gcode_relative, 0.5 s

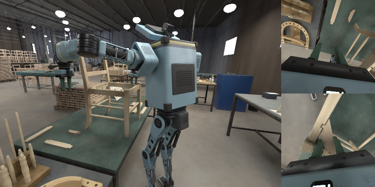R 465 13 1014, 1 0 -100, 8 100 0, 34. L 262 666 1073, -1 0 -100, 69 -72 0, 43. Base. Camera -696 734 1253, 79 -56 -24, -57 -82 2

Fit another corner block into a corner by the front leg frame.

T1 G91 G1 X0.1 Y-0.4 Z-2.6 A0.0 B0.2 C0.0 S0.3
